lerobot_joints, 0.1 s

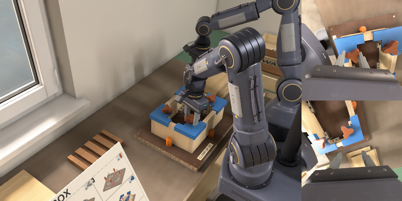R joints -15 23 -1 97 -21 67 -51, 449 -160 200, -1 0 -100, 96 -27 -1, 62. L joints -42 20 -16 121 -17 49 112, 337 92 143, 0 0 -100, 96 -27 0, 39. Torso joints 465. Base. Camera -67 907 908, 48 -64 -60, -80 -60 1
{"right_j1.pos": -15.4, "right_j2.pos": 23.1, "right_j3.pos": -1.1, "right_j4.pos": 97.1, "right_j5.pos": -20.6, "right_j6.pos": 66.8, "right_j7.pos": -50.7, "right_grip.pos": 57, "left_j1.pos": -41.6, "left_j2.pos": 20.1, "left_j3.pos": -16.2, "left_j4.pos": 121.3, "left_j5.pos": -16.7, "left_j6.pos": 49.2, "left_j7.pos": 112.4, "left_grip.pos": 35, "t1.pos": 464.9, "forward.pos": 0.0, "left.pos": 0.0, "turn_left.pos": 0.0}

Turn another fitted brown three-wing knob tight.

{"right_j1.pos": -14.0, "right_j2.pos": 24.8, "right_j3.pos": 4.5, "right_j4.pos": 96.0, "right_j5.pos": -22.7, "right_j6.pos": 68.0, "right_j7.pos": -71.5, "right_grip.pos": 57, "left_j1.pos": -41.6, "left_j2.pos": 20.0, "left_j3.pos": -16.2, "left_j4.pos": 121.4, "left_j5.pos": -16.7, "left_j6.pos": 49.2, "left_j7.pos": 112.4, "left_grip.pos": 23, "t1.pos": 464.9, "forward.pos": 0.0, "left.pos": 0.0, "turn_left.pos": 0.0}
